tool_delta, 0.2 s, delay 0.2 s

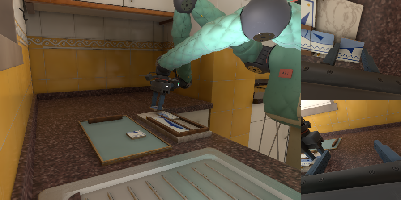R 42 149 1185, -85 1 -52, -52 -7 85, 110. L 31 231 980, -18 98 -9, -46 0 89, 54. Camera 1189, 0 20 98, 100 0 0

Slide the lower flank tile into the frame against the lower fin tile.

R500501499500500500500 L499501503500500500490
